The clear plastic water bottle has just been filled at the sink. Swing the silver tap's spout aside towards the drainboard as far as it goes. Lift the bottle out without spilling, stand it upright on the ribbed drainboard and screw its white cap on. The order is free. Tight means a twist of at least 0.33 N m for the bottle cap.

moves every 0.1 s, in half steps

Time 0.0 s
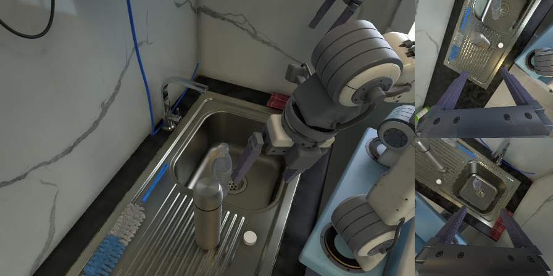C546 R576600447458591501491495600080e650568397 L524601326479596517597519516080e602568337

R500500500500500500460 L500500500500500500475
R490506502500500500460 L500504502500498498500
R473516508498500502460 L502508508502496498500
R448534516499500504460 L501518514501490494500
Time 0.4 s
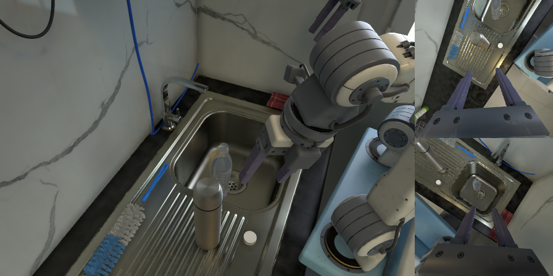C546 R574601447458591501491495600038e649567398 L524601326479596516597518517055e602568337

R423550523497500507462 L501526522502486491500
R404560529498500509500 L500536529502482489500
R394566532496500511500 L502542534503478487500
R390568533497500513500 L504548538503476485500
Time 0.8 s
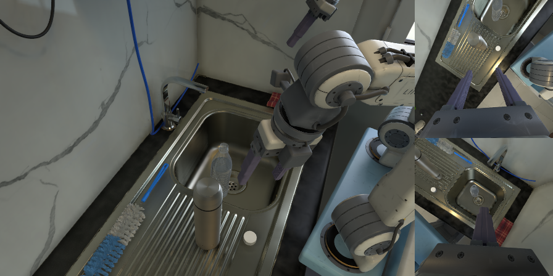C546 R558611453454589499491497600000e643566405 L524608331484597516595511528055e603568335

R388570533499500513500 L505550540500474484500
R388570533499500513500 L505542532499480488500
R388570533498498511500 L502526520498488492500
R412556528498498509500
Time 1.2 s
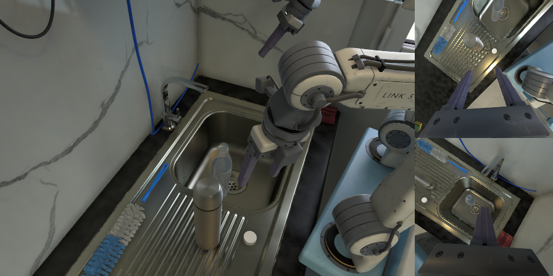C546 R539623458448586498491497600000e632567413 L525614336489598514593505538055e604568333

R447534518
hold
hold
hold
hold
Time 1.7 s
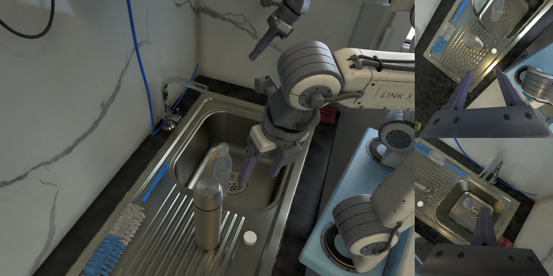C546 R535626460447585497491498600000e627568417 L525614336489598514592505538055e603568333

R482510504500498502500 L492512512500496498500
R459524511499496504500 L483528526497490497500
R427546522497494507500 L475554546494480493500
R404560529497492507500 L479574562494472491500
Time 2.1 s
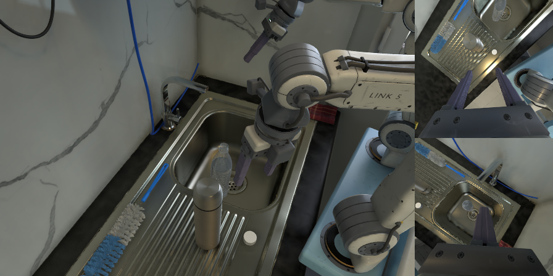C546 R529629461446584496489498599000e623569420 L523618340490599512591504542055e602568331

R391568534498490509500 L498590572492466490500
R385572534496488509500 L517598576491464488500
R385572534496488511500 L535598574491464488500
R388570533496488509500 L542592569491466488500
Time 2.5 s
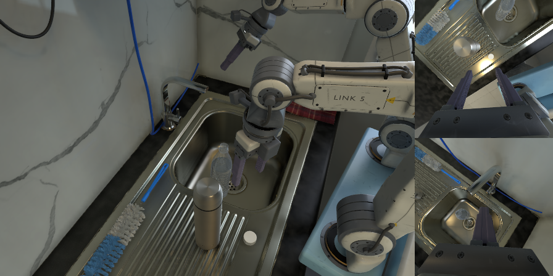C546 R511641467442581490483499598000e607578431 L524634352496600505581501559055e598567328

R406560527498490509500 L539574557492472492500
R431544521 L532554542494480493500
R460526513499496504500 L520532524497488497500
R481510506
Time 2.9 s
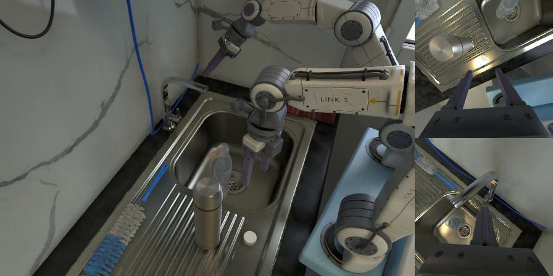C546 R498649471440579487478500598000e595587438 L530644360500600500572500569055e595567327

hold
R498498500500500502500
L500500500
hold
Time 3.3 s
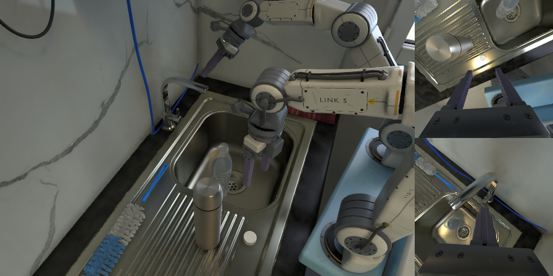C546 R497650471440578486478500597000e595588439 L530645360500600500572500570055e595567327

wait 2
L500500500
R500502500e498490500 Le497488503
Re498482500 Le495480503
Re497476503 L500502500e493470504
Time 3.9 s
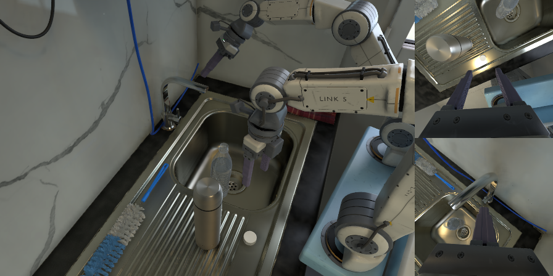C546 R497650471439578486478500597000e595587439 L530645360500600500572500570055e595566328

Re495472503 Le491466504
Re495468503 Le491462504
Re493466506 Le487456507
Re491462506 Le485452507
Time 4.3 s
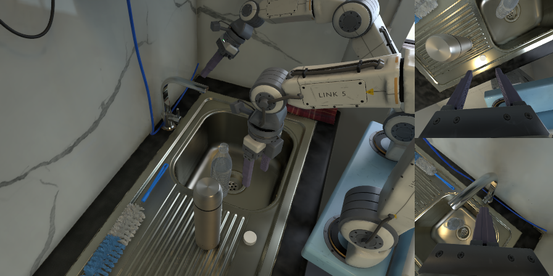C546 R497650471439578486478500597000e594582439 L530645360500600500572500570055e593559328

Re491460506 Le483448508
Re489460507 Le482446510
Re489460507 Le478446511
Re488460509 Le476446511
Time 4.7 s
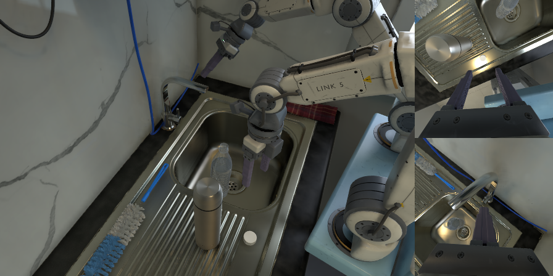C546 R497650471440578486478500597000e592575440 L530645360500600500572500570055e590551330

Re488462509 Le474446512
Re488462509 Le472446514
Re488464509 Le470446515
Re488464509 Le469446515
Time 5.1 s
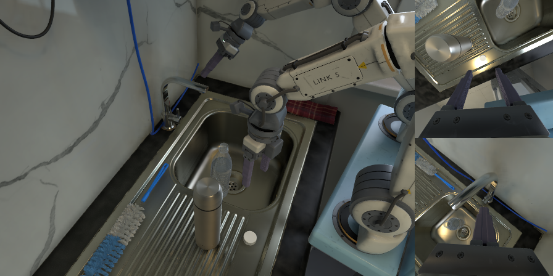C546 R497650471439578486478500597000e590569442 L530645360500600500572500570055e585542332

Re488466509 L500498500e469450515
Re488472509 Le470456515
R500498500e491476506 Le476464511
Re493480506 Le480472511
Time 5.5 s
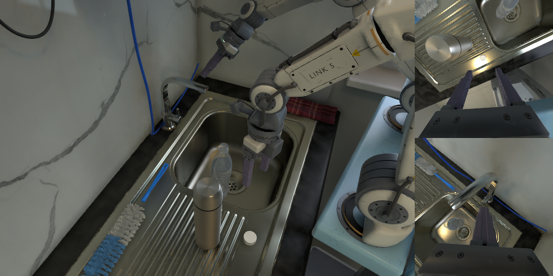C546 R497650471439578486478500597000e588564443 L530645360500600500572500570055e580534335

L500498500
Re497488503 Le489484505
hold
hold
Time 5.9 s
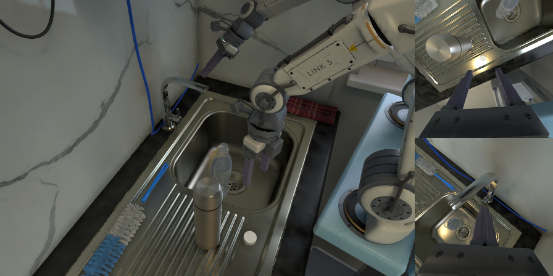C546 R497650471439578486478500597000e587562444 L530645360500600500572500570055e578531336

hold
hold
hold
R489508488 L500510500
R476520477 L500524500
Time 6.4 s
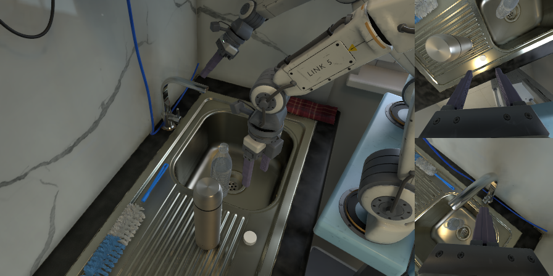C546 R497650471439578486478500597000e587562444 L530645360500600500572500570055e578531336

R463528455 L500546500
R454528441 L500564500
R455520428 L500578500
R458512423 L500588500
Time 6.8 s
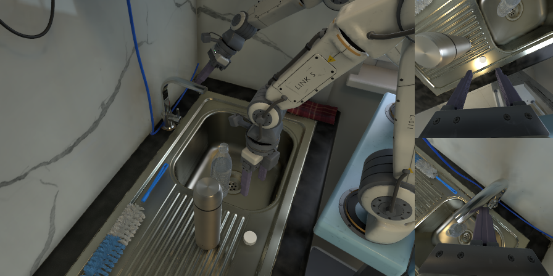C546 R489655461440578486478500597000e582565440 L530656360500600500572500570055e570532340

R458502423500500502500 L500594498
R454500424 L502596498
R448498430498500502500 L502596498
R443496435498500502500 L503594497
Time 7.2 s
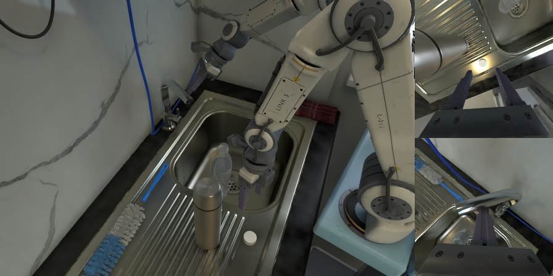C546 R481655449439578487478500598000e578566434 L530673360500600500572500570055e554538348

R441496446 L503588495
R441496454 L502580491
R440494460498498502500 L504576489
R433494466499498504500 L507580486
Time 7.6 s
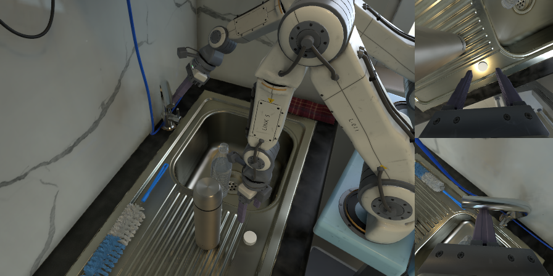C546 R472656442439578486478500598000e573571430 L531686359500600500572500570055e540548354

R428494471 L509584484
R431494476 L510582481
R441492482 L508570482
R453492490 L507554486
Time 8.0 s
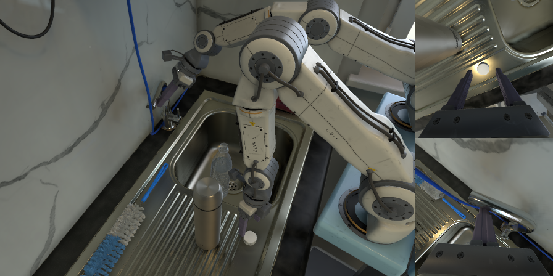C546 R461655438438577486477500597000e568580428 L532700356500600500572500570055e528561358

R464492496 L504536491
R477492497 L503520495
R479494498
R479494498
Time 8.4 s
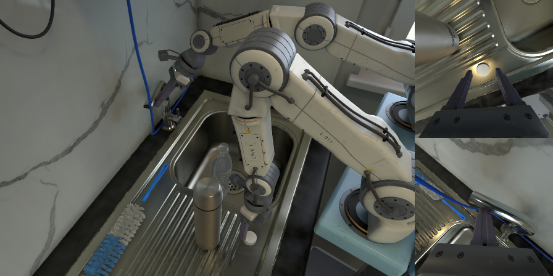C546 R460655438439578485477500597000e566584428 L533703355500600500572500570055e524566359

hold
hold
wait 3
L496502499
hold
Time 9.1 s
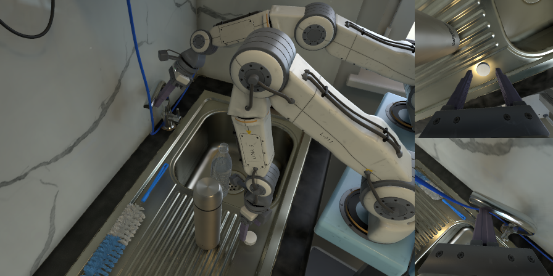C546 R460655438439578485477500597000e566584428 L533703355500600500572500570055e524566358

hold
hold
R498492498 L501520496
R520492500 L504536491
R560492501 L504550491
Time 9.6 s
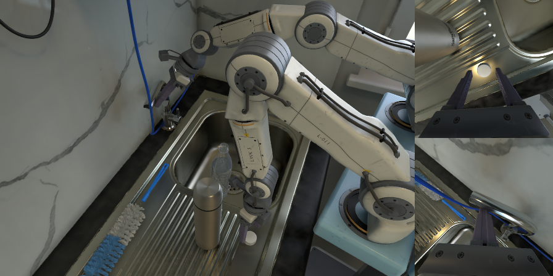C546 R460655438438577486478500597000e567582428 L533705355500600500572500570055e522569358

R597494505499498504540 L505546493500500500494
R623510512498496502540 L502534498
R632522512498492500540 L500518502500500500494
R635528509500490500540
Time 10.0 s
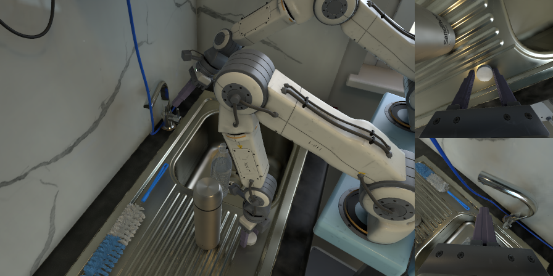C546 R475655438437576484476500597000e576567429 L533712353500600500572500570043e518576359

R635532507498488500540 L500500502500500500494
R630536504498488500528
R630536502498488500500 L500500498500500500494
R630536502498488502500
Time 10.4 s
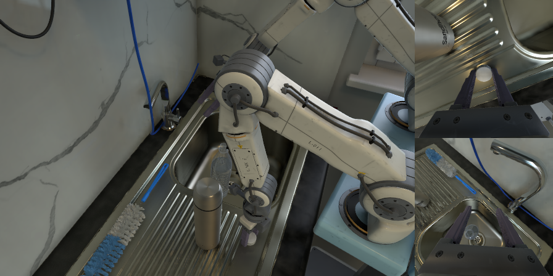C546 R500661440437575479469501595059e584559433 L533712354500600500572500570037e518577360

R630536504498488502500 L500500500500500500494
R628540502498488502500 L500500500
R621546502498488500500
R594566498498490500500
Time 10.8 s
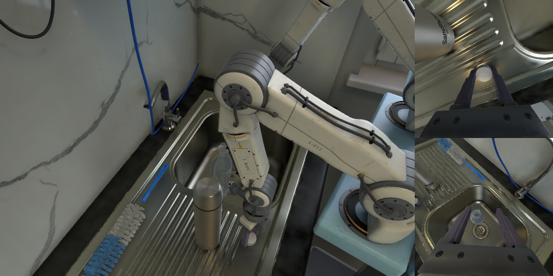C546 R521668440438574474463502593059e590556438 L533712354500600500572500570037e518577359

R560584493498492500500
R526584490
R505568493
R497540495
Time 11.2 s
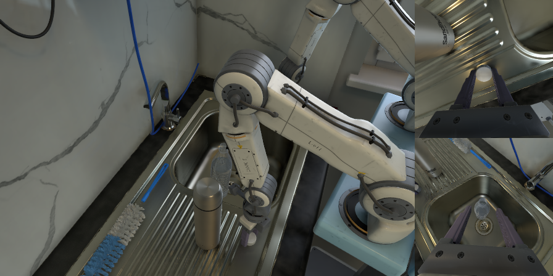C546 R528679439438573471460503592059e586564445 L533712354500600500572500570037e518577359

hold
hold
R500502500
hold
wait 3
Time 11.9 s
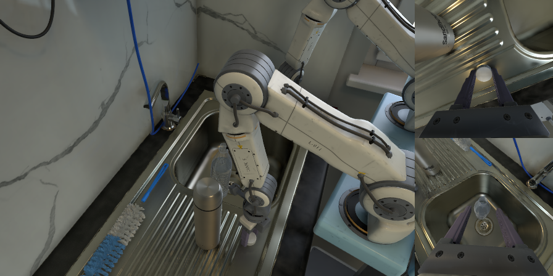C546 R528683439439574471460502592059e584566445 L533712354500600500572500570037e518577359

L502498500
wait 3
R490514494 L500480500
R477528489500500502500 L500458502
R461550480 L496426509
